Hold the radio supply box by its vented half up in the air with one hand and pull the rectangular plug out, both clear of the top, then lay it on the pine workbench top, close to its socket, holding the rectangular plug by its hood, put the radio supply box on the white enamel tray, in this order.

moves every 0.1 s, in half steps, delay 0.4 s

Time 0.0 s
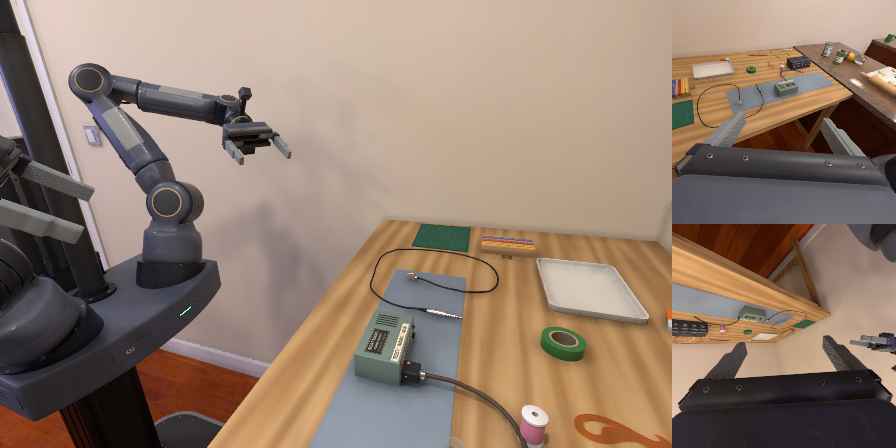C519 R421529352566562543457484589110e309489354 L459531451553543427420496440110e354487480

hold
B504502500
B513507500
B526513501
B538519502
B547524502
B554528502
B557529502
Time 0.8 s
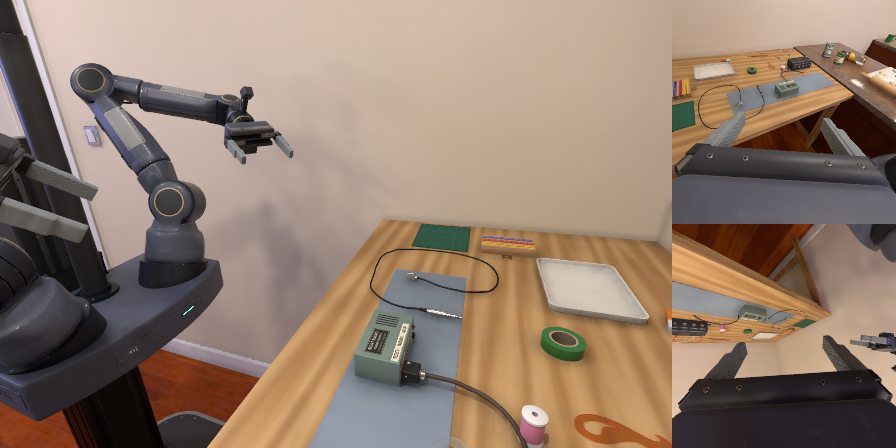C519 R425528353566562543457484589110e315489354 L464530451553543427420497440110e359487480

B556529502
B552527502
B547524502
B536518502
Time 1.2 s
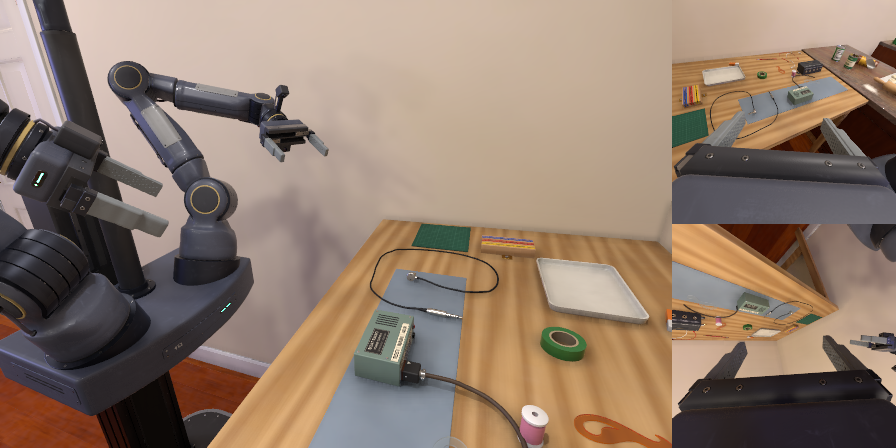C519 R451529355565562544456484588110e339489355 L488531454553543427420496440110e383487482

B524513501
B510506500
hold
hold
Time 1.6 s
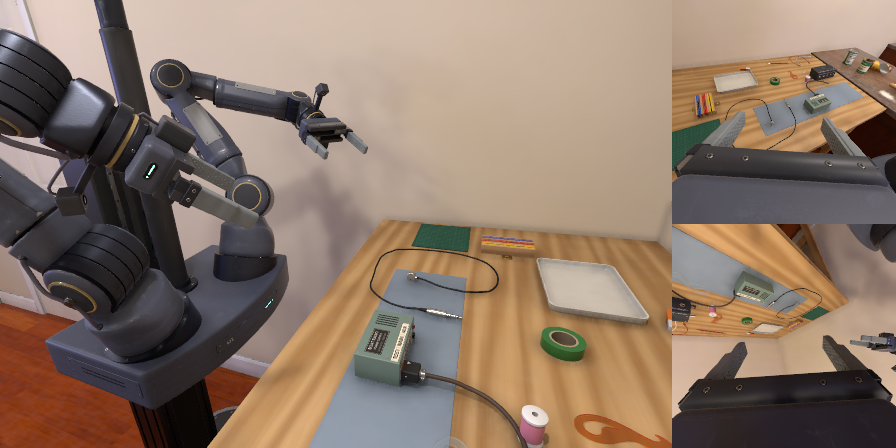C519 R473529357565562544456484588110e360489356 L510531456553543427421496439110e404487483

hold
hold
hold
hold
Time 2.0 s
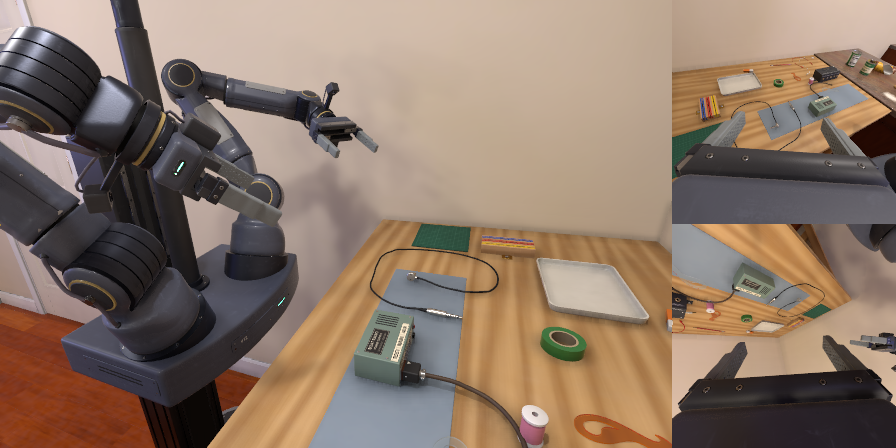C519 R475528357565562544456484588110e363489357 L512530456554543427421497439110e406487483

hold
R506504498493492499460 L503512480504508500494
R513508495488484496460 L505526455509516501500
R518512491481476495460 L510536434512522502500
R522514489478472494460 L510542423515526500500
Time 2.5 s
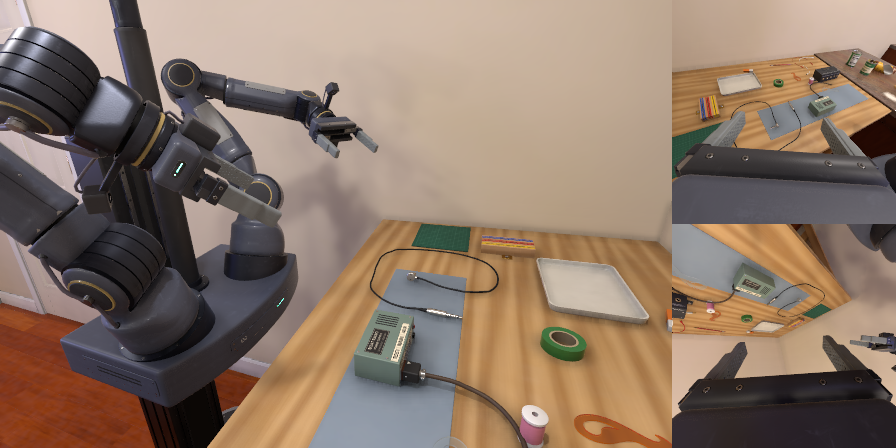C519 R475529357565562544456484588110e363489357 L512531456554543427421496439110e407487484

R522516489476470494460 L510542418515526500500
R522516489475470493463 L510542416515528500500
R522516489474470493500 L510542416516528502500
R522514489474470493500 L510542416516528502500
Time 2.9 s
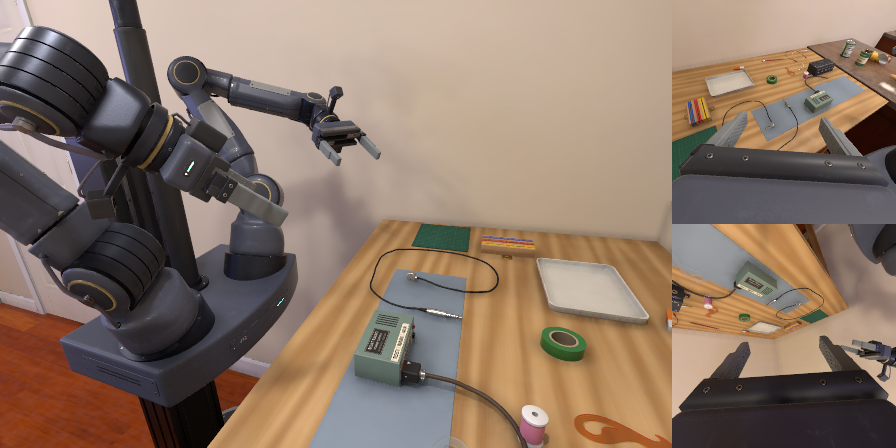C519 R477530356561565545445494583086e369486353 L514536446545548425414499449104e415484488

R522516489476470494500 L510542418515528500500
R522514489476470494500 L511540420515528500500
R522516489475470493500 L511542420515528500500
R522516489475472493500 L509540421515526500500
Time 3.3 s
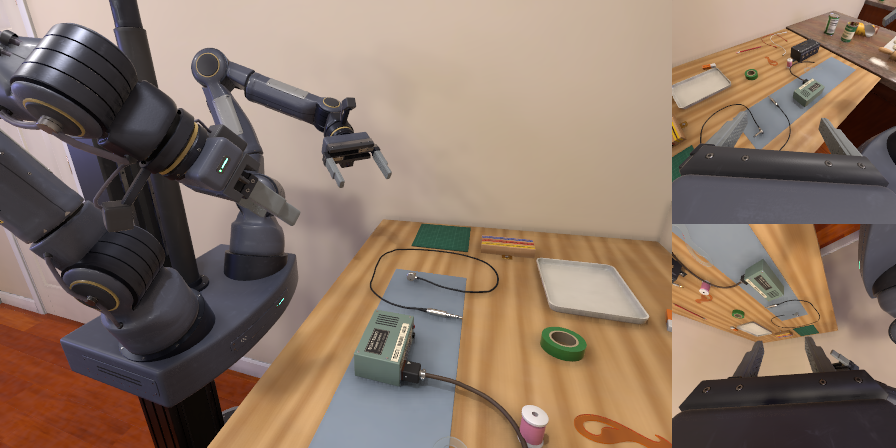C519 R482534353555570546428510569044e377483349 L516545429529558423406503467104e432479492

R522514489476472494500 L507542422515526500500
R519514488476470494500 L507542422515528500500
R521514487475470493500 L507546422515528500500
R521516487475470493500 L506544424515526500500
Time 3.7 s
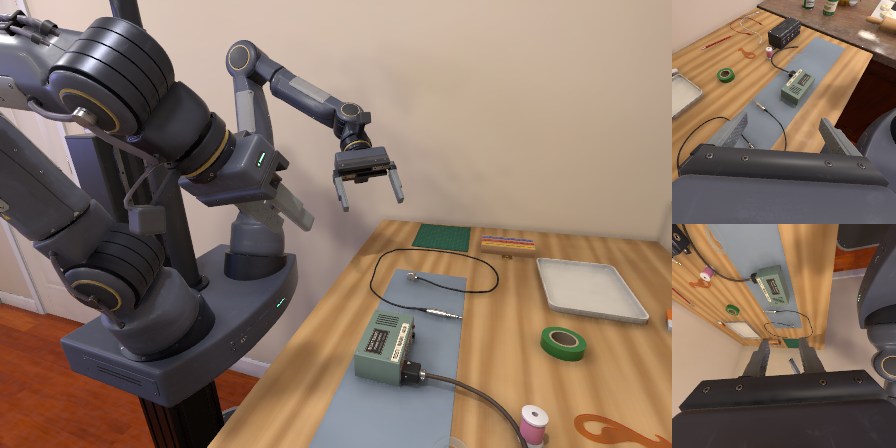C519 R487537351548575545416524549042e385480347 L518554412513566426401505487104e455477492

R520514490475470493500 L505546427515528500500
R519514488476470494500 L504550429515528500500
R521514487475470493500 L502556430515528500500
R520514490475472493500 L498558436515526500500
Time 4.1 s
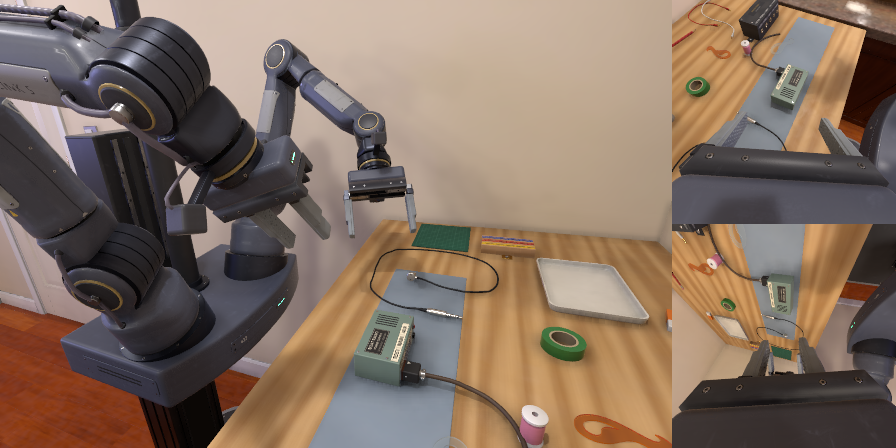C519 R491540348543581541410535525042e393479346 L520563396499574433400505507104e479481485

R516510491481476495500 L496552452513522499500
R510506494483482496500 L494544470509516501500
R506504498490490497500 L497524486504508500500
L497508497
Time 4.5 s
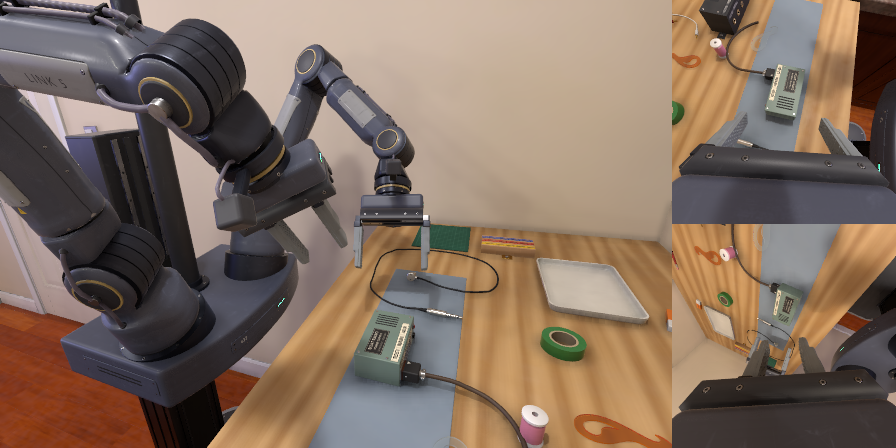C519 R496544346538585535409541499042e400478345 L521574381485581443404502528104e497487470

hold
hold
hold
hold
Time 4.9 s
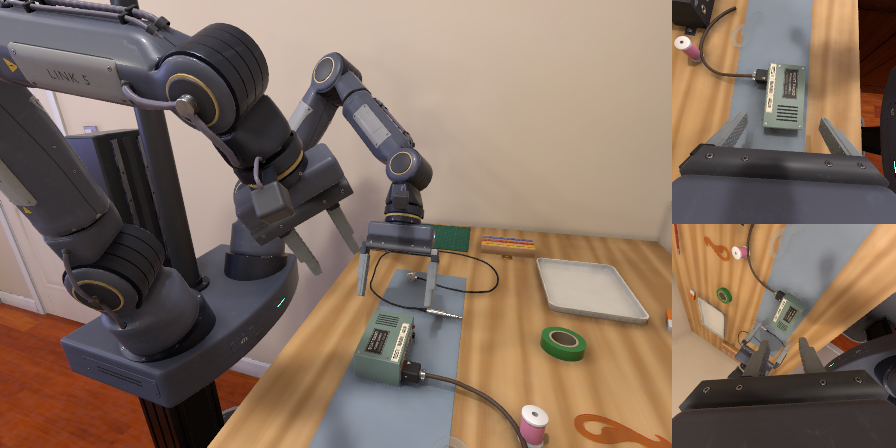C519 R498545344537588531411543485042e402477345 L521582375480584450407500537104e502490463

hold
R496498501 L499496503
hold
R497498503
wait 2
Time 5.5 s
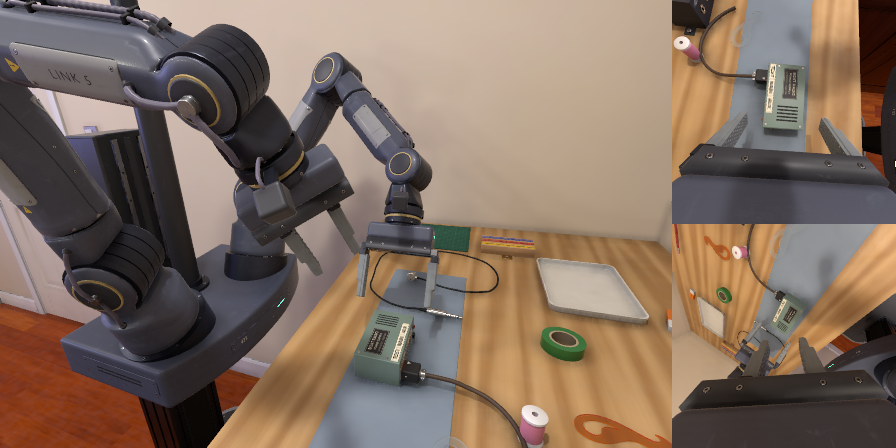C519 R498545344537588531411543485042e402477345 L520582375480584450407500537104e501490464

R498498501 L493522488
L489546472
L485562463
L488558464
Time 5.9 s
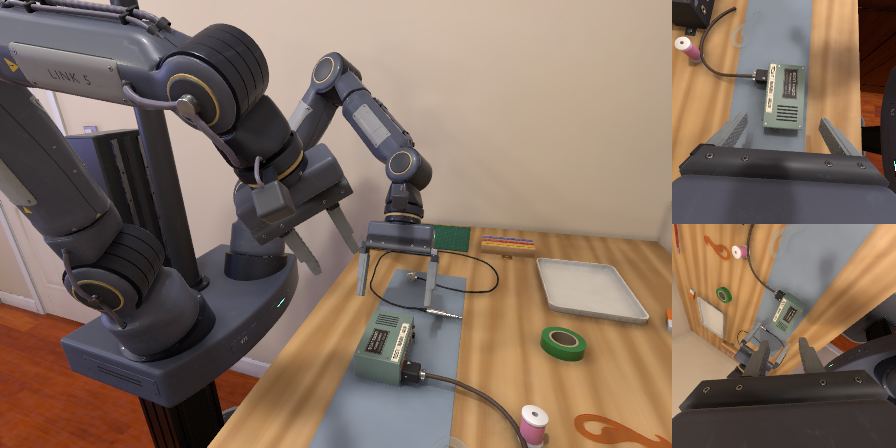C519 R498545345537588531411543485042e402477345 L521581375480584450407500537104e501490464

L486550471
L490534480
L494516491
hold
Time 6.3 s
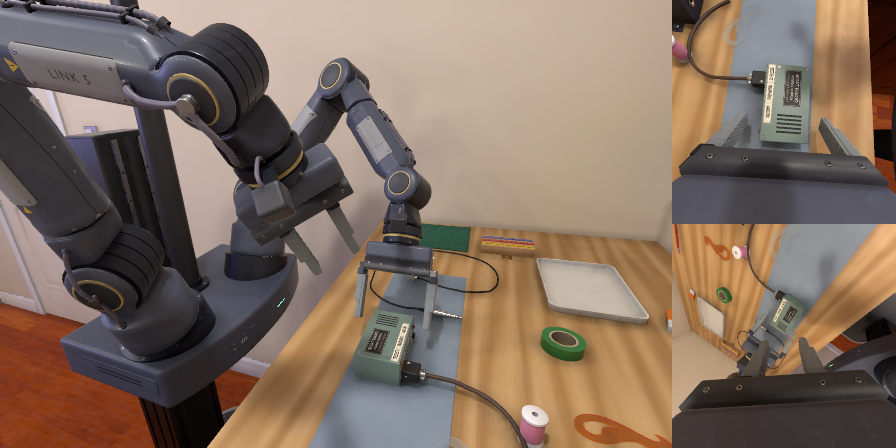C519 R498545344537588531411543485042e402477345 L518592369480584450407499537104e507495456

hold
L498498501500502500460
L498498501500502500460
L498498501500500500460
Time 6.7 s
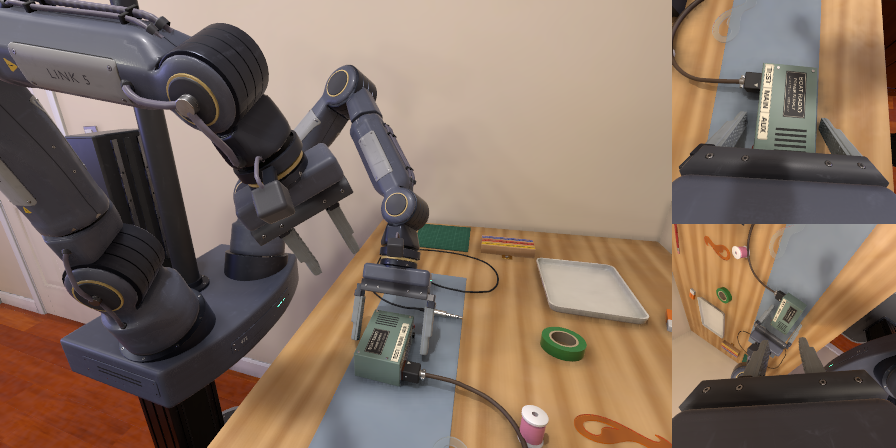C519 R498545345537588531411543485042e402477345 L517597366480584450407500537104e509498452

L499498503500500500460
L499498503500500500460
L501498502499500498460
R501500502498498501500 L501496502499500498490
R507506506490488497500 L501482502500500500490
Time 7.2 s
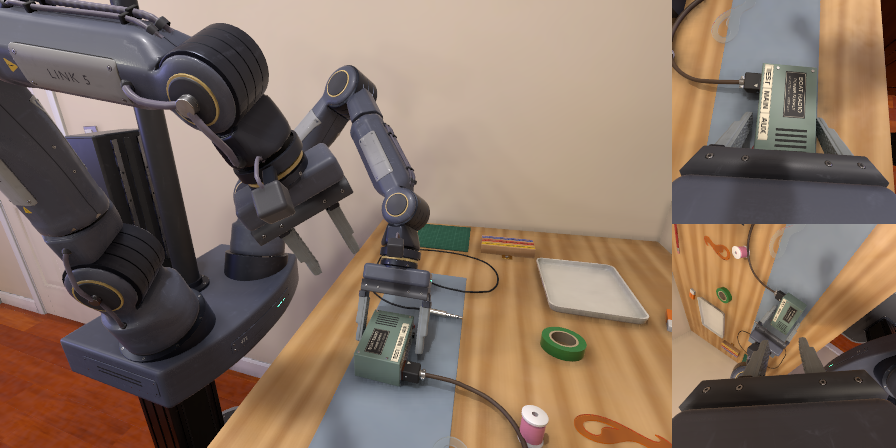C519 R498545345537588531411543485042e402477345 L517597366480584450407500537074e509498452

R515512511481476495500 L501462502501500497490
R523516514475470493500 L497440503504508488500
R528520515475470493500 L497426508506518478500
R530522516475470493500 L497422510507522474500e453460512
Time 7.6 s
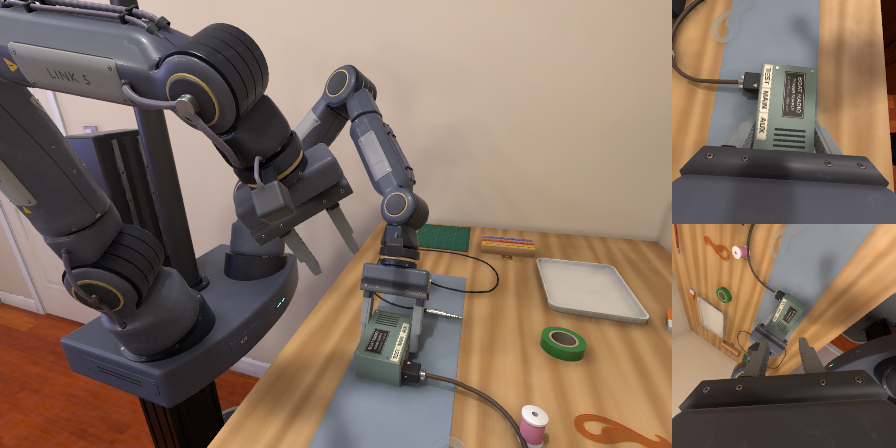C519 R498545344536588531411543484042e403477345 L517597366480584450407500538071e508498452

R531522518474470493500 L497424510508522471500e457466515
R533522517474468493500 L496426512508524471500e454468514
R531522518474468493500 L496426512508524471500
R525518514475470493500 L496436512508522471500
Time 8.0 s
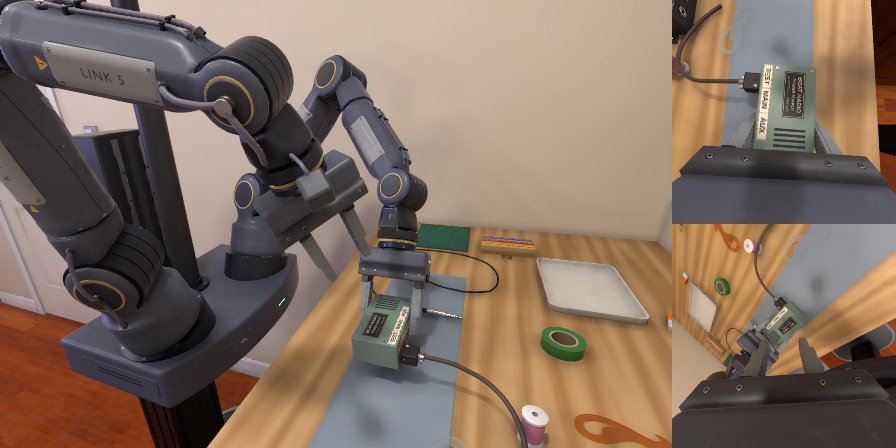C519 R504549347535591523419542459042e408477345 L517585367485588455411508545071e499490454

R519512510477472492500 L497450510507522474500
R510506504485482495500 L496470506504514483500
R503502503 L499488503
hold
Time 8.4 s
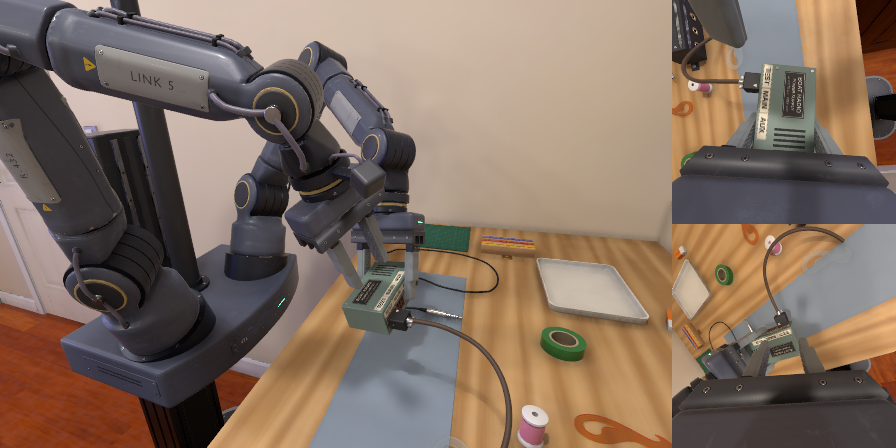C519 R510554350535592514433536435042e415477346 L517571369496592462422521560071e490483457

hold
hold
hold
hold
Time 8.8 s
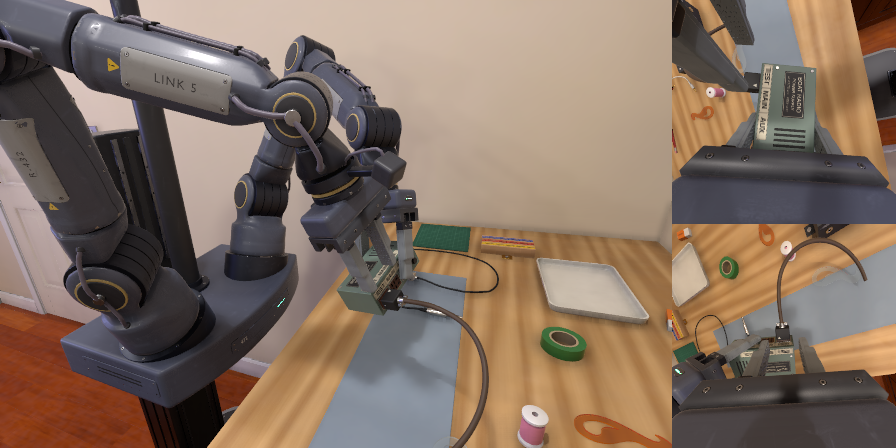C519 R513555351536593510441531426042e417477346 L517567370503594465430527566071e487482457

L496496501
hold
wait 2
R506516504
R513536506
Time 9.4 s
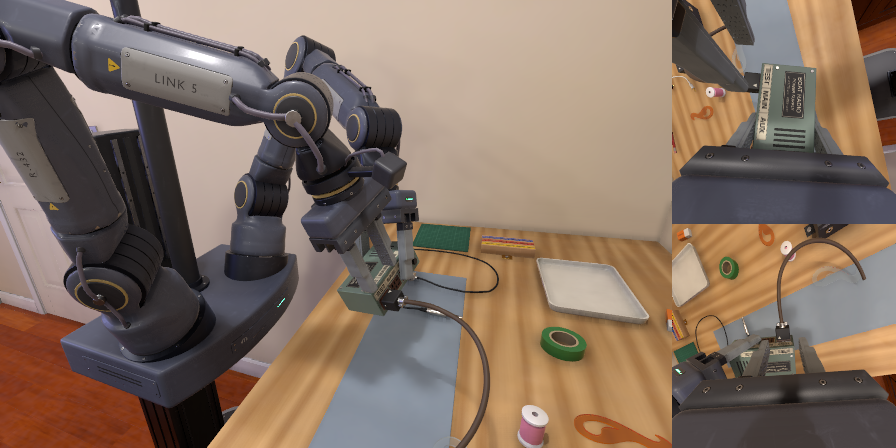C519 R513555351536593510441531426042e416477346 L516567370503594465430527566071e487482457

R518548508
R518544508498498501500
R513534506
R506522504
R501512504
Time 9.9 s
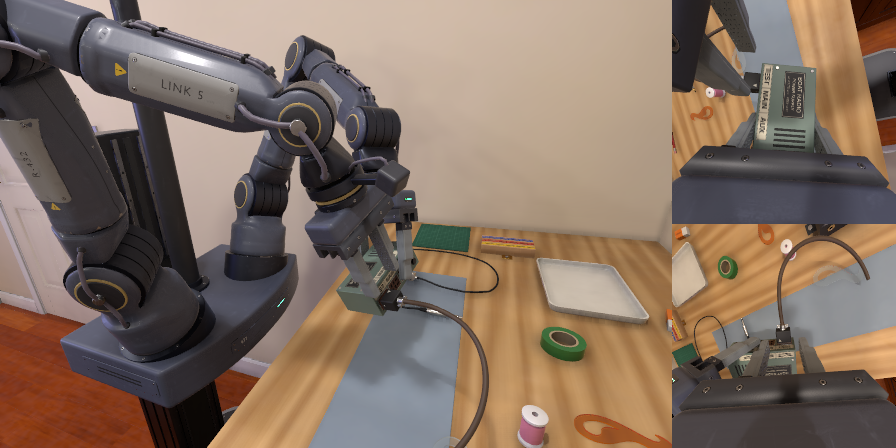C519 R514560351536593510441531426042e421477346 L516567370503594465430527566071e487482457

hold
hold
R498498501500500500460
R498498501500500500460
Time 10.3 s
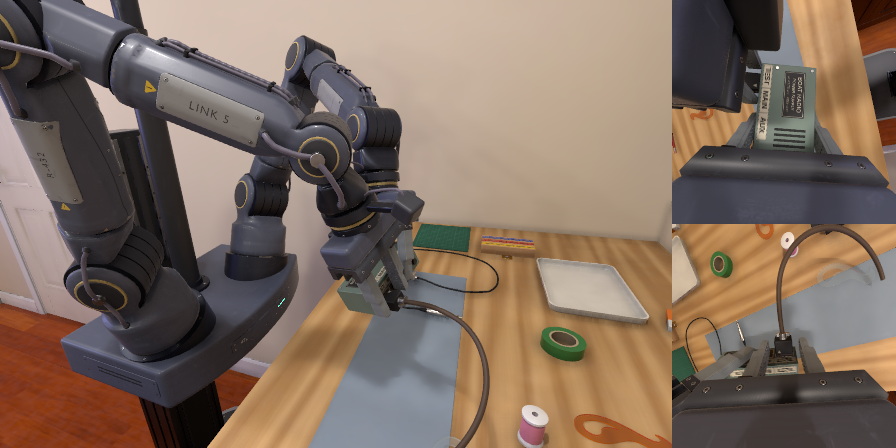C519 R517567352536593510441531425042e426478346 L516567370503594465430527566071e487482457

R498498501500500500460
hold
R498498501500500500471
hold
L497498503500502500500
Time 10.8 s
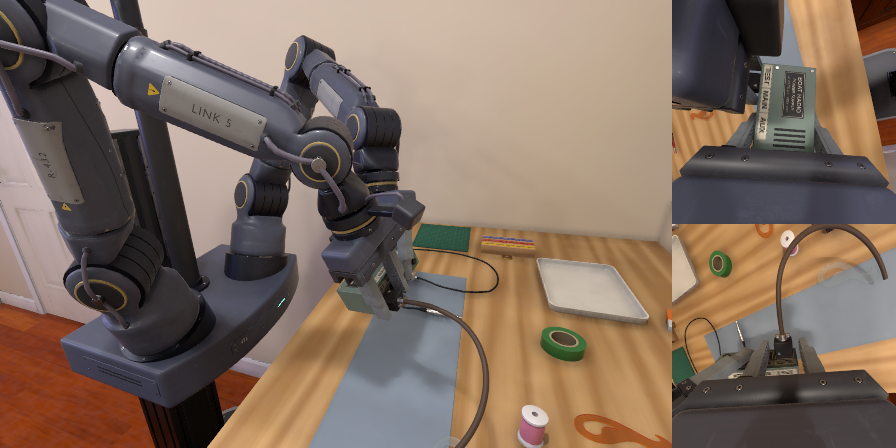C519 R517567352536593510441531425029e426478346 L516567370503594465430527566071e487482457

R501496497499502498500 L494500507503504501500
R504494494498502494500 L490502508505508502500
R507490491 L487504510508510503500
R510490487495502493500 L484506513509512505500
R513488484 L484506515510512504500
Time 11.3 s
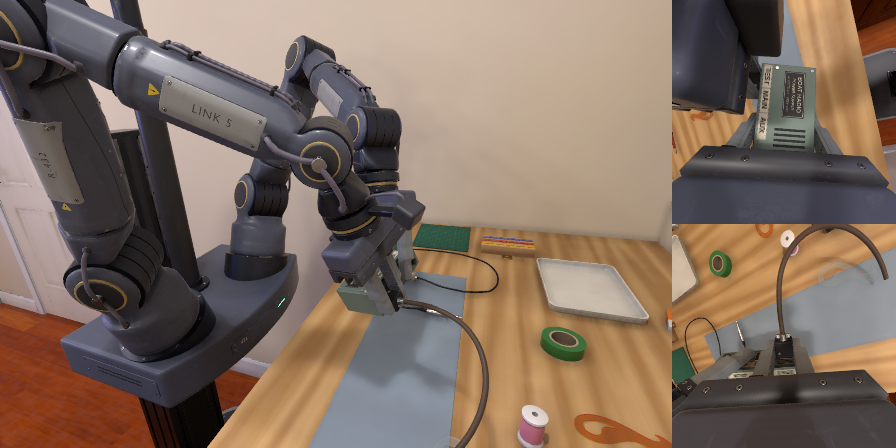C519 R517567352536593510441531425024e426478346 L516567370502594465430527567071e487482457

R515488483 L483508516510512504500
R516486481 L482508514510512504500
R516488485498502494500 L486506512509510505500
R510492492
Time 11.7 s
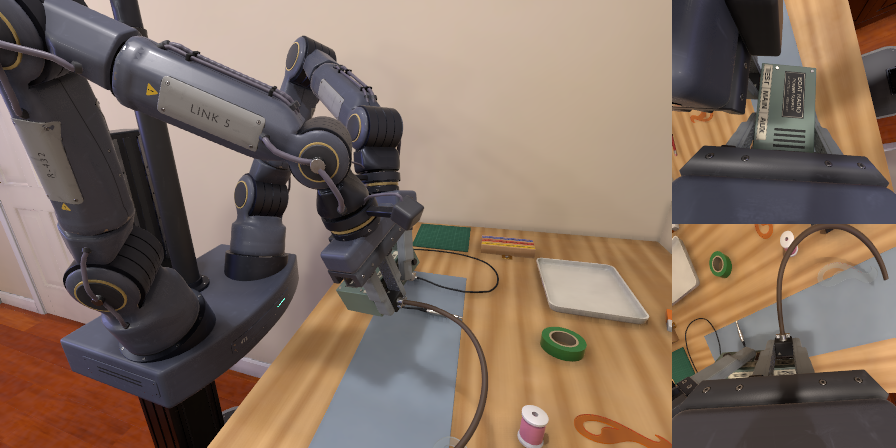C519 R517567352536593510441531425024e426478346 L516567370502594466432526568071e488482457

R510494492
hold
hold
hold
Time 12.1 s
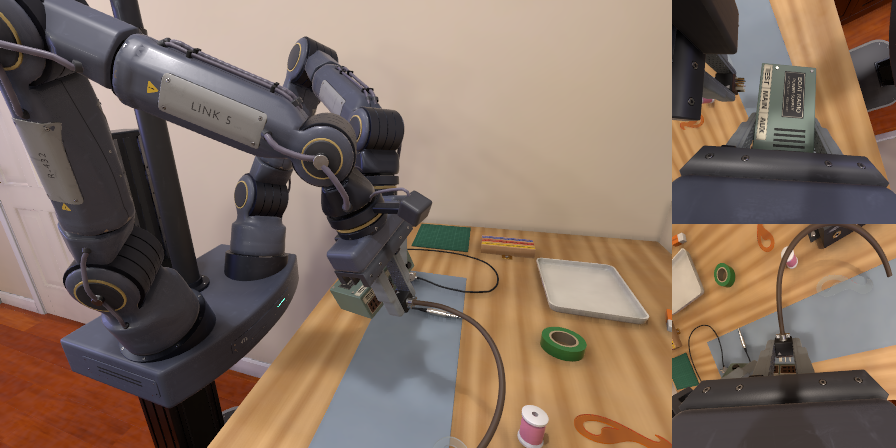C519 R521565349539592508441531426024e426478346 L514568372497596471435520573071e489483456

R494500502 L496496506498498501500
R482512509499502507500 L489496530497486503500
R464526519499502513500 L478494558493474509500
R444546531498504522500 L469494579492466512500
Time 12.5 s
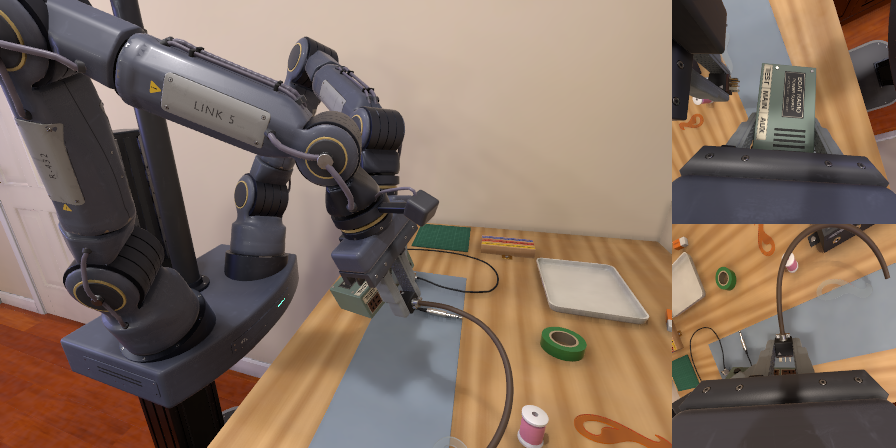C519 R521565348539592508441532425024e427478346 L514568372497596471435521573071e489483456

R431560537498504527500 L469494588492464512500
R429568537499504530500 L469494588492466512500
R432572534499506530500 L469494584492466512500
R437578532499506530500 L475496571492466512500
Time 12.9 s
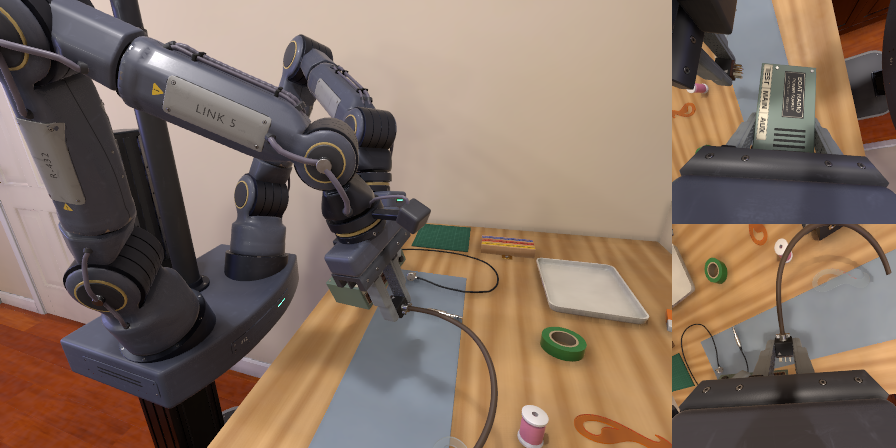C519 R515571351531595507437526426024e427478347 L511568381498594466424520561071e483480466

R442580528499506530500 L480496553494468511500
R458572519500504526500 L488496529497480508500
R474560510499502520500
R487542505500502511500 L498496501498498501500
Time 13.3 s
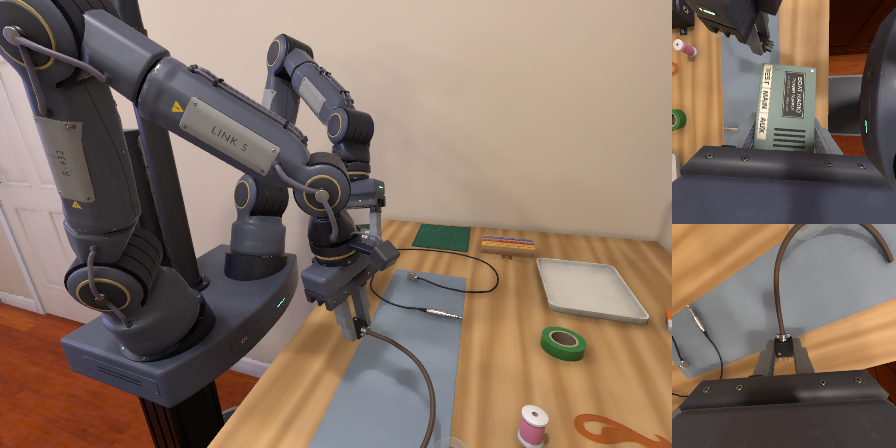C519 R501586358510599505431511429024e434479350 L505567398499592460409516539071e471477481

R494526502500502504516
R496512501500500500500
hold
hold
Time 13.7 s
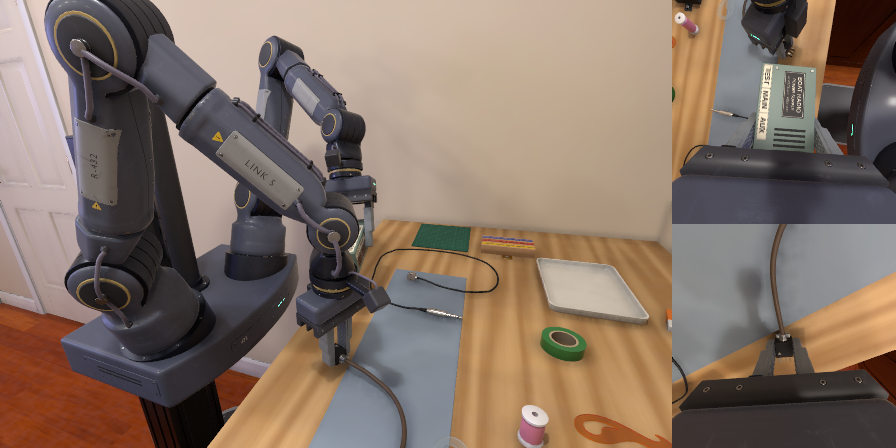C519 R495599361496600505429500430024e445482352 L504567401500591459406513530071e468477485

hold
hold
hold
R497474497 L527490502498490501500
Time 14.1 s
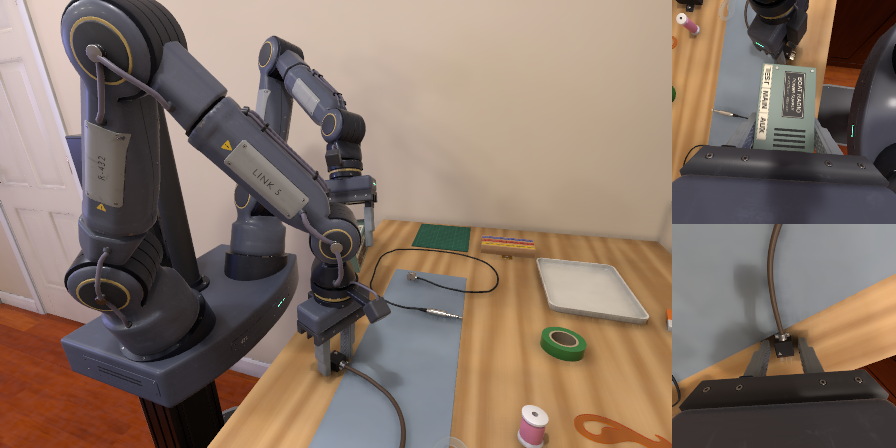C519 R495600361496600505429500430040e446483352 L504567401500591459406514530071e468477485

R494446491 L559484502496478500500
R493422481 L592486504494468500500
R489414472 L609492504494464500500
R484412461 L619496506494460502500
R479418454 L617498507494460500500
R480434456 L616500505494460500500
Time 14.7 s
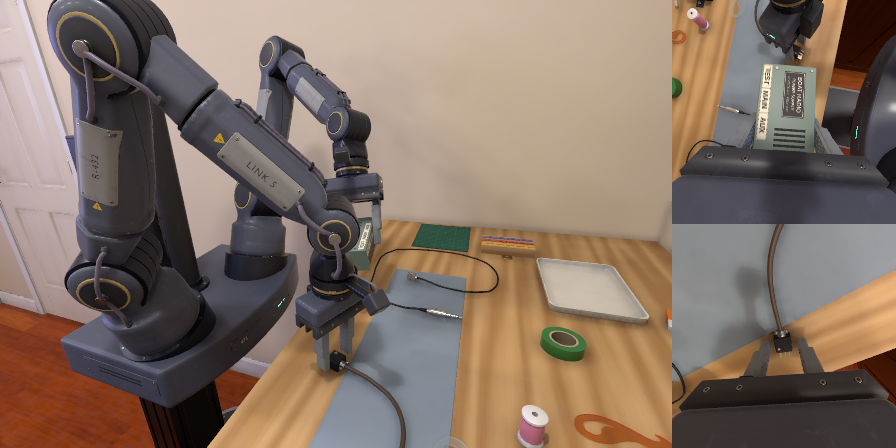C519 R495593360496600505428500430040e439480351 L511566401504590457403514521071e470477483

R483450464 L619500506492460501500
R492474480 L621502505492460501500
R495490493 L618504509494460500500
L617506507494460500500
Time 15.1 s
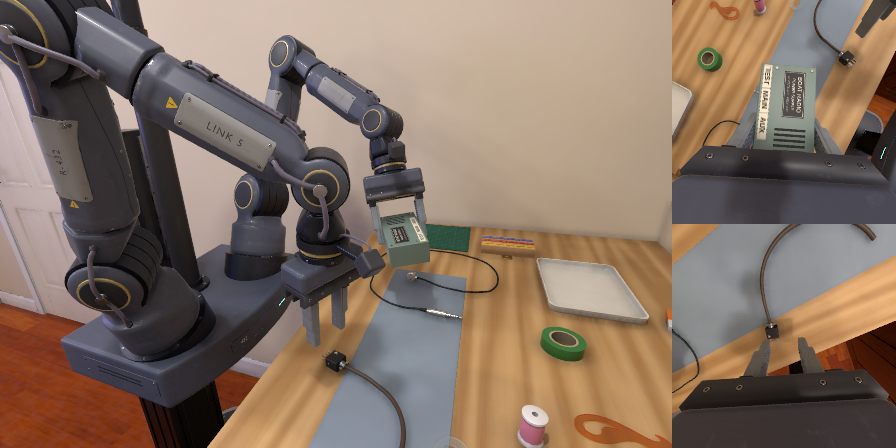C519 R492576352496600505429501430040e425477348 L535566403514589456401513493071e479479477

L617506507494458500500e556528462
L617508507491458499500
L614510506491460499500
L615512508494460500500
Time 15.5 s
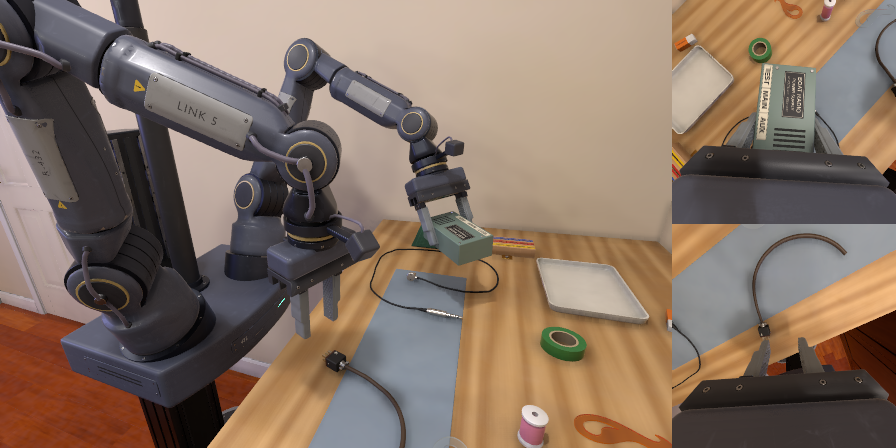C519 R490572348496600505429500430040e423477347 L560567404525587458407510465071e489483469

L617514507494460500500
L615518508493460499500
L611522507493460499500
L609528508494460500500
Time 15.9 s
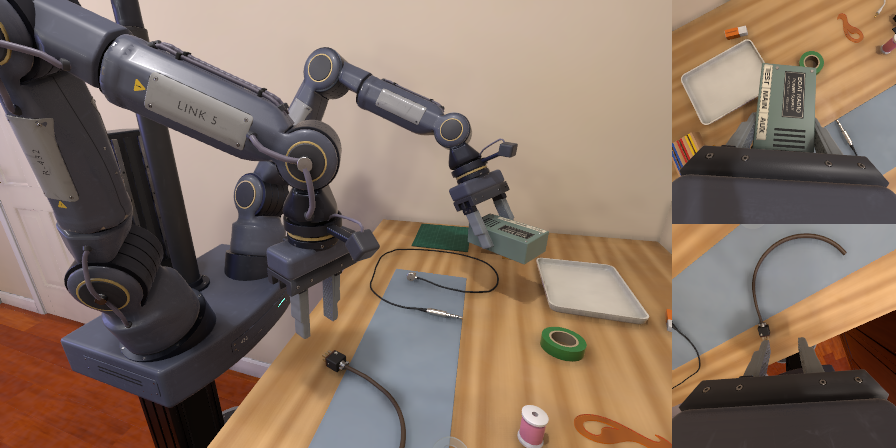C519 R490572348496600505429500430040e423477347 L585570406536586463421507440071e501490460

L602534506492462501500
L578542505493466499500
L548540502495474498500
L520522501
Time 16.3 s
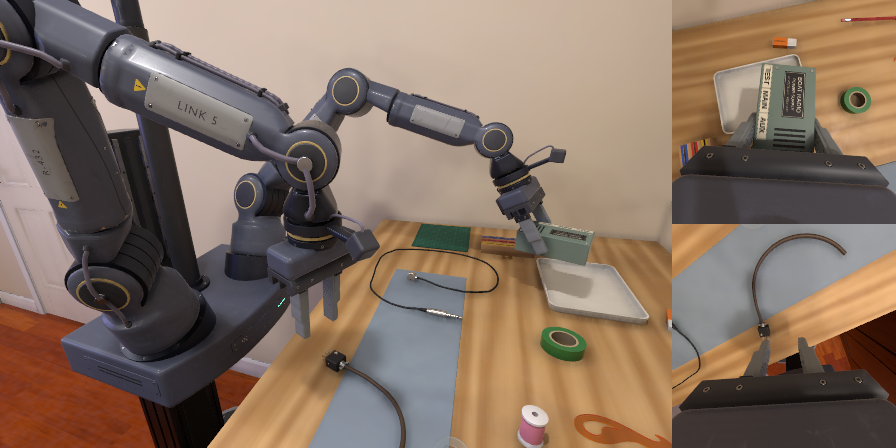C519 R490572348496600504429500430040e423477347 L609575407544585471441503419071e514504449

hold
L498494501
hold
hold
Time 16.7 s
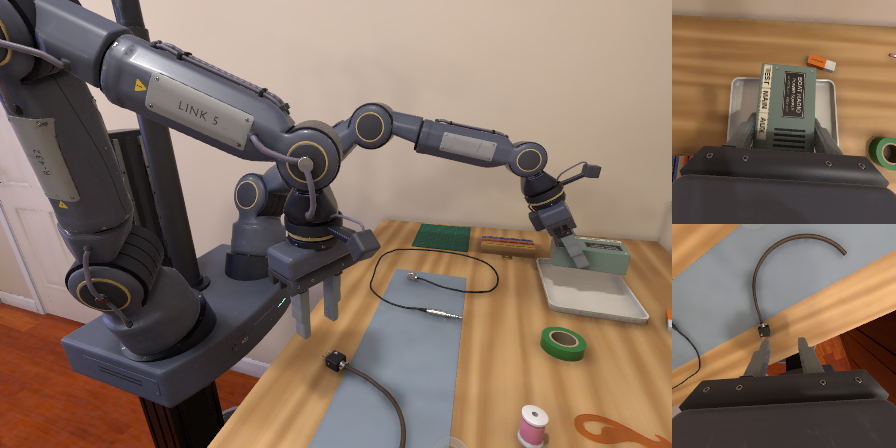C519 R490572348496600505429500430040e423477347 L623584408549584478460500409071e521517444

hold
L497494499499498498500
hold
hold
hold
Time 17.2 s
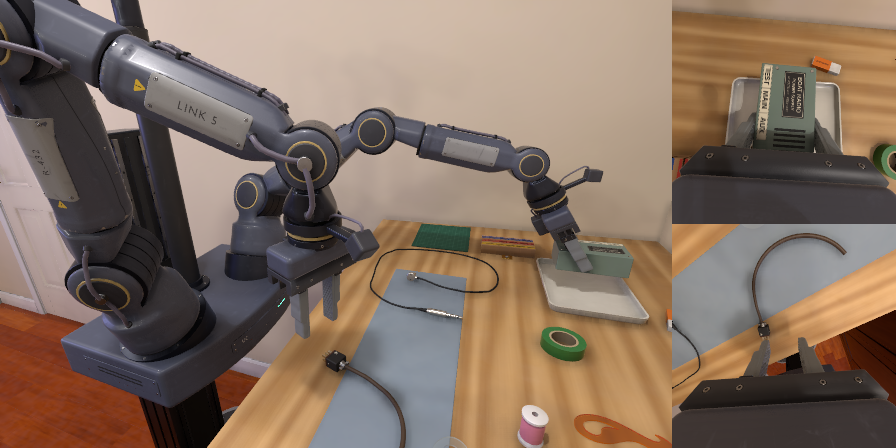C519 R490572348496600505429500430040e423477347 L623585408549584478460500409071e521517444

L497518497
L498540494500500500500
L496554495
L499544498
L496530501500502500500
